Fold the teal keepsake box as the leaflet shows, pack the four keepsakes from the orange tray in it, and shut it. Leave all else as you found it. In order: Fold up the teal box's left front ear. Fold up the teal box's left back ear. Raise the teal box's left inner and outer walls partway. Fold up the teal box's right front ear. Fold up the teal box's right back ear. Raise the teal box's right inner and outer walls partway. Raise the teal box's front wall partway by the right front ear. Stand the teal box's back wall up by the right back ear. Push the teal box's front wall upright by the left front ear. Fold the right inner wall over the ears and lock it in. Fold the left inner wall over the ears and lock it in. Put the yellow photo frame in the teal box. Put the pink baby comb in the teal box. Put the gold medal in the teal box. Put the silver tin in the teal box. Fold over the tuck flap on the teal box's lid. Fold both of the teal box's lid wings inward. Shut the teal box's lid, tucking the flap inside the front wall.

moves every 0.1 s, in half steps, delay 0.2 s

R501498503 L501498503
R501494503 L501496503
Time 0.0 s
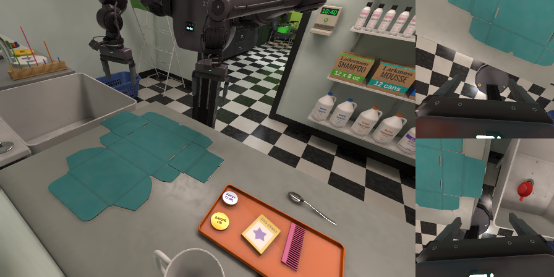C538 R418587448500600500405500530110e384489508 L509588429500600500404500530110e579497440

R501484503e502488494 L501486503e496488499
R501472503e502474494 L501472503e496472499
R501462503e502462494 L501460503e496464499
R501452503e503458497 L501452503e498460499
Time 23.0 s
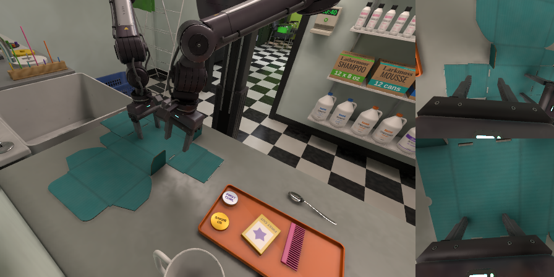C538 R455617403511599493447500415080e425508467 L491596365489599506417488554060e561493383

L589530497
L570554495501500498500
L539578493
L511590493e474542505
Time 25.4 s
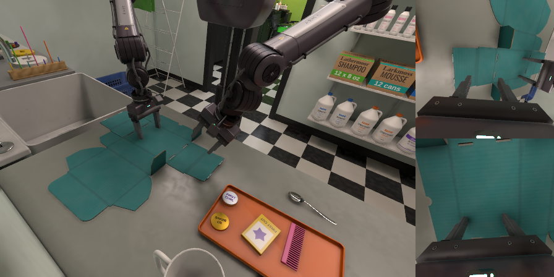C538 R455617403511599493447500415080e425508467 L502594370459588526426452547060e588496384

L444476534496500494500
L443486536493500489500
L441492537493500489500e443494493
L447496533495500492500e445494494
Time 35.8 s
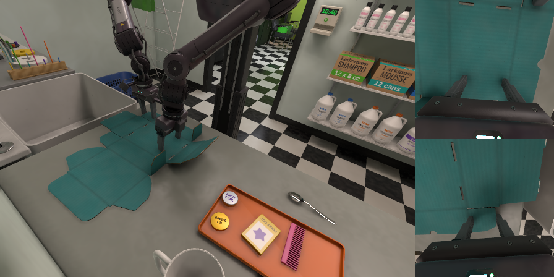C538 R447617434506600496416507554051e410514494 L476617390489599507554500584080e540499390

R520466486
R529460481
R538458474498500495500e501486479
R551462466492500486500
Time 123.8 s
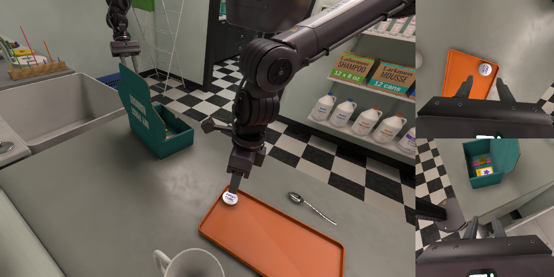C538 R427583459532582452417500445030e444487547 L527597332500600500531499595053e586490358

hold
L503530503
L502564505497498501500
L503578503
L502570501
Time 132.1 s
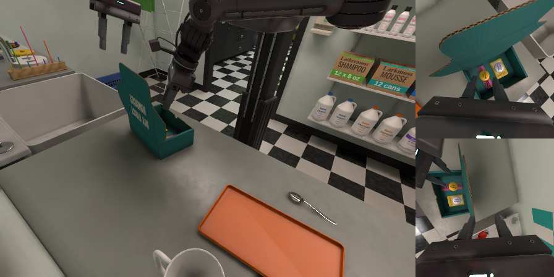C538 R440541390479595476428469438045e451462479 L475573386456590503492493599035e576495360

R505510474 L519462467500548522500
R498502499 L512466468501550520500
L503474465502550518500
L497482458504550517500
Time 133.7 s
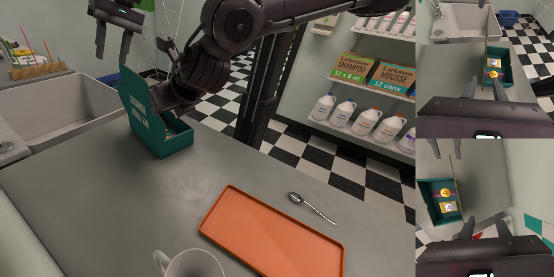C538 R442544381475594477430466437045e457464470 L476565362454570554574497567035e575491360

L495500507
hold
hold
hold
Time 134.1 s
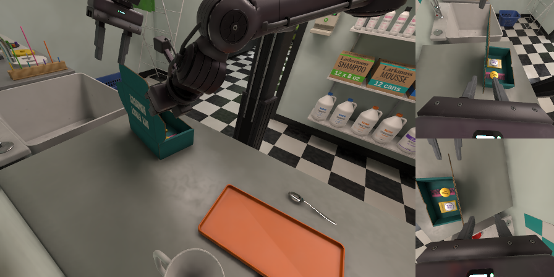C538 R441544381475594477430466437045e457464470 L475566362454570554574497567035e574491360

R500512504503502497500 L488520521498500499485
R500524506507502494500 L474542539
R500528506507500494500 L467552547e459524512
R498526506505500493500 L465550542
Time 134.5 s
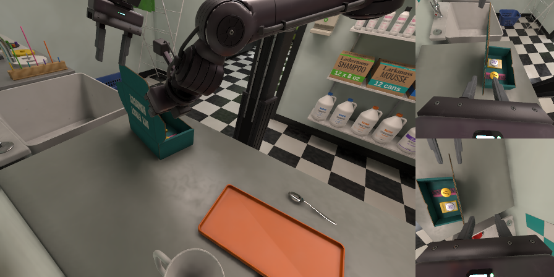C538 R442547381477595480429469437045e458466469 L473571366454571554575497567034e571494361

R500526506505500493500 L468550544
R502524505505500493500 L472544541
R505512504503500497500 L484526526
L496506511499500502500
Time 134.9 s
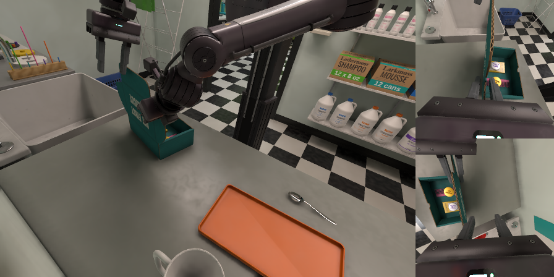C538 R441553381482597484428475435045e459469466 L465582375455571554575497567020e564500364

R502498505 L503498503
L503498503500500500480
hold
hold
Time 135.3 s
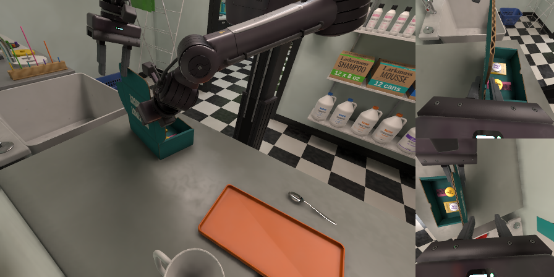C538 R441553381482597484428476435045e460470465 L464583376454571554575498567020e563500364

hold
hold
hold
R506500507501500498500
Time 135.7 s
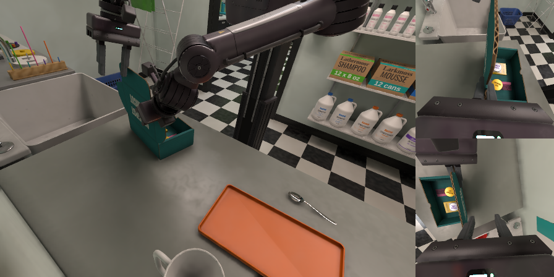C538 R441553381482597484428476435045e460470465 L464583376454571554575498567003e563500364

R518504520505500493500
R530510533508500490500
R535512537508500490500
R535518537507500492500
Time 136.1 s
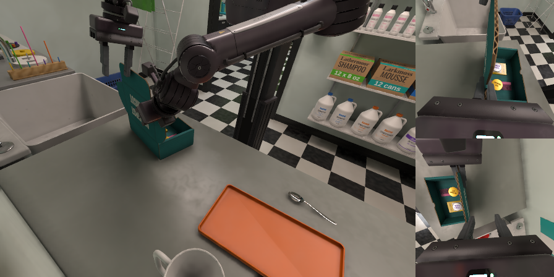C538 R445554384486598487427481435045e459470466 L464583376454571554575498567002e563500364

R536530535
R536546535
R527556530503500499500
R516556521503500499496e500522496
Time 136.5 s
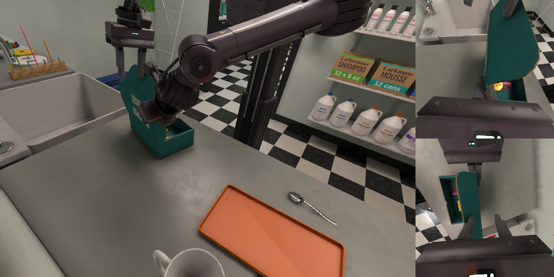C538 R452559391489599490426485434045e455472470 L464583376454571553575499566002e563501364

R507550511e503522493
R500546504500500500490 L502498501
R496540500
R494534500
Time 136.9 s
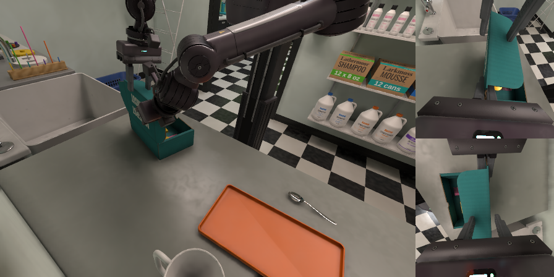C538 R454570393490599491426486434045e455477469 L464583376454571554575498566002e563500364

R494520500
hold
R499504504
R500502504499500502497
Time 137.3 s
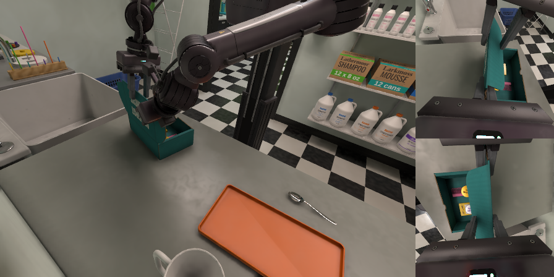C538 R453574392490599491426487434035e456479468 L464583376454571554574498567002e563500364

hold
hold
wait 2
R502490505500500500527
R505474508500500500512
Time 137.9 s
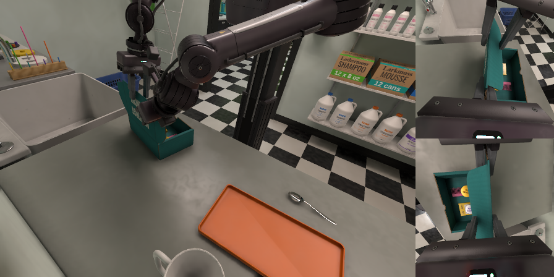C538 R453574392489599491426486434033e456479468 L464583376454571554575498567002e563500364

R504442506
R502416505498500499500
R491412514495500492500
R478424524491498484500e474466546
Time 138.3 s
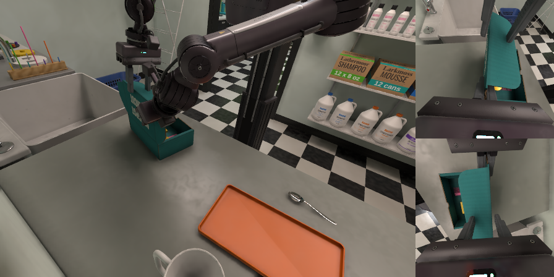C538 R454563393490599491426487434045e454473470 L464583376454571554574498567002e563500364

R459450540490498481500
R443478553489498479500 L500498506500500500520
R437494559490498477500
R437500559489500479500
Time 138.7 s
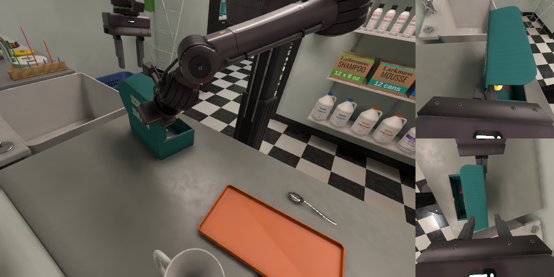C538 R446552400504599484425492434045e446469485 L464583376454571554574498567002e563500364

R442510557489500479500 L501498503
R448526553489498479500 L504496500498500499500
R464550540490498481500 L519494484488500491500
R480572524493500485480 L534490466479500481500
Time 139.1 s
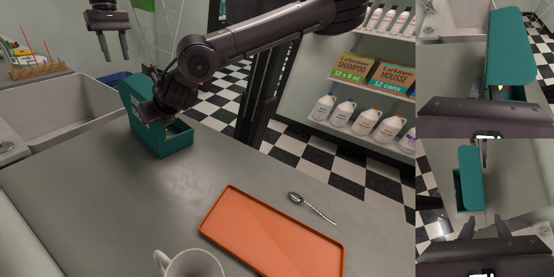C538 R432555412520595476425499434045e440474500 L464583376454571553575498567022e563500364

R494576511497500490500 L540486457476502478500
R501568503499500497500e501530479 L540488457476502478500
R504564501 L539488459474500477500
R503558503 L539488464476500478500
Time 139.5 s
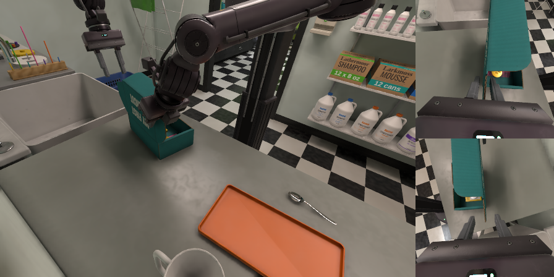C538 R429571415528592473426503433044e439483500 L471581367466585540575498567022e563492363

R505536504 L525490480485500488500
R503510503 L510496495495500496500
hold
R502498501500500500475 L501498503500502500478
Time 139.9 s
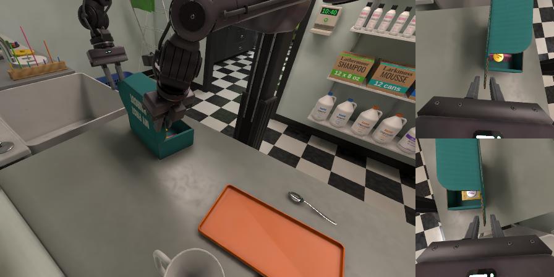C538 R429579415528592473425503433025e440487499 L477579362475592530574498567022e562487363

hold
L501498503500500500500
hold
hold
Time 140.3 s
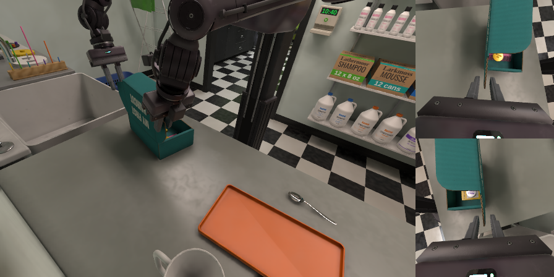C538 R429579415528592473425503433025e440487499 L476579362476592530575498566010e562487363

hold
hold
R503498503
hold
hold
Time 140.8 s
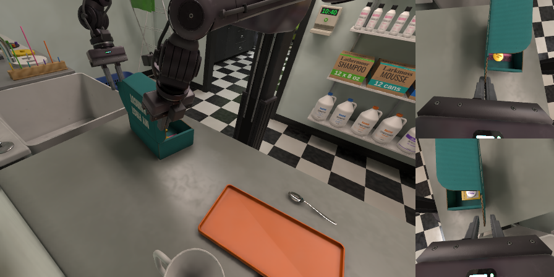C538 R429579415528592473425503433016e440487499 L476579362475592530575498567002e562487363

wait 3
R504498501
R506496502 L506498502
hold
R506496502
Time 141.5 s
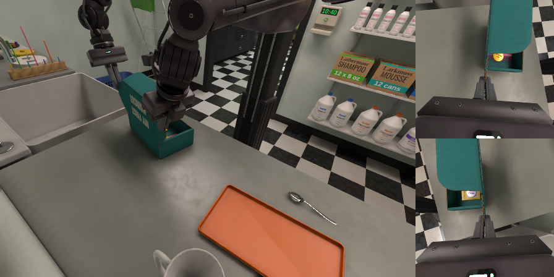C538 R429579415528592473425503433002e440487499 L476579362475592530575498567002e562487363

hold
hold
R509498505499512502500 L508498507500488500500
R515498510499524502500 L513498511500476500500
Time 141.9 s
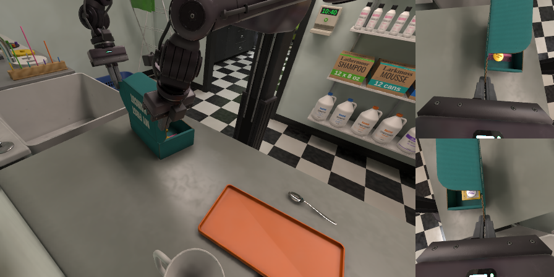C538 R429579415528592473425503434002e440487499 L477579362475592530575498567002e562487363

R518496513500532500500 L513496516500468500500
R519496512500538500500 L513498518500462500500e527510491
R520498510498544499500 L513498518500456500500e531510492
R519500507498548499500 L512498519500450500500e530512494
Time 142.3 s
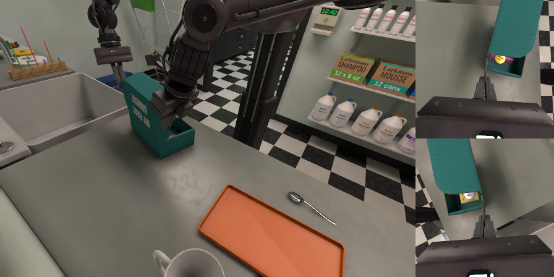C538 R432579417520593468412502453002e438489509 L479579364469592523557499582002e571489360

R522498504500552500500 L509500521502448501500e525514497
R523498502500554500500 L507498522502448501500
R525500503498554499500 L506500524502446501500
R523498500500554500500 L502498524502446501500
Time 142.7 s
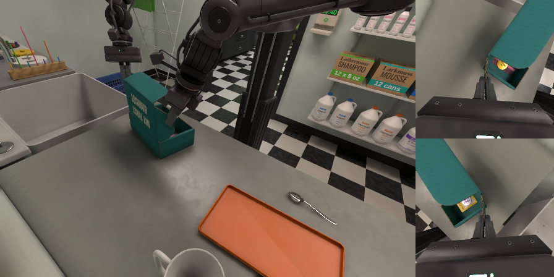C538 R437579418505593463400502490002e438491516 L481579368463593509521499598002e578491359

R524498498500554500500e501504481 L502500524500446500500
R523500496500554500500e501506475 L498500523500446500500
R522500493500552500500e503510465 L496500522500448500500
R520500493500552500500 L496500522500448500500
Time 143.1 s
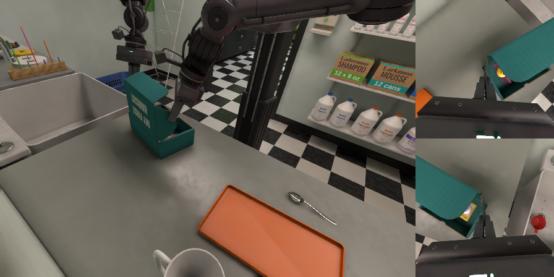C538 R441579418489593464405501532002e438493514 L481579373463592493479499598002e576494360

R520500493497552501500 L495500524499450504500
R521502495494550504500 L497502525495452507500e456510513
R522504498490542509500 L500504523494456511500
R523506500487536512500 L503506520490464515500
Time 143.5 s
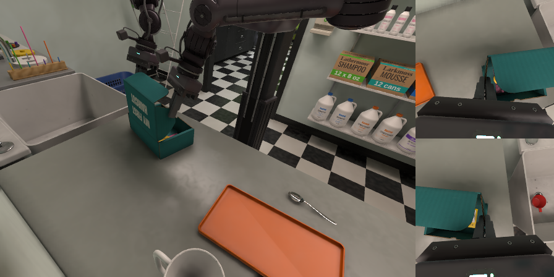C538 R445579416473591470425500567002e439496505 L479579378467591477443500582002e568497362

R523512507483524517500 L509512521485476522500
R521516512478512524500 L516518519481488527500
R522520515475504527500e503532525 L518520520476494529500e526534499
R522522515474500529500 L518522520475498531500e524518498
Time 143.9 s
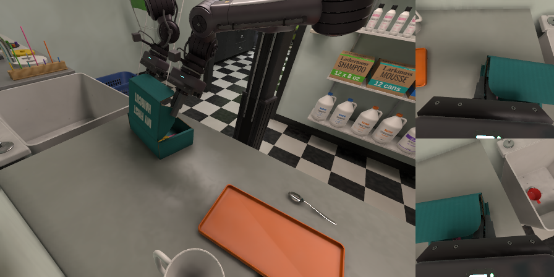C538 R450582417455582464439502579002e441501503 L481582382459582460428498570002e566502364

R522522515474500529500 L516524519476500529500e495484496
R519520512477500528500 L515524516477500528500
R514522509477500526500 L514526514477502526500
R508518507481498523500 L512522507481502523500
